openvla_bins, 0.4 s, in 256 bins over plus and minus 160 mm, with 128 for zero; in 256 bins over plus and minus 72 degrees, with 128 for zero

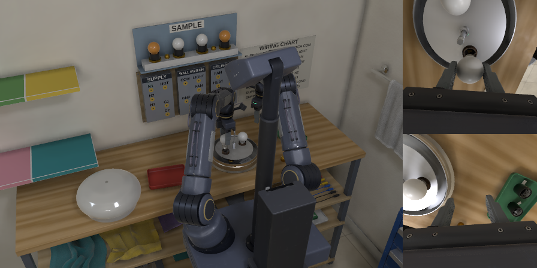R 282 -78 1878, 2 81 58, 66 -45 60, 56. L 106 22 1773, 2 81 58, 36 54 -76, 46. Base. Camera 2042, -3 -81 -58

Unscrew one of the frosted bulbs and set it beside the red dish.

108 131 109 128 130 129 130 71 136 111 130 192 174 99 128 128 128
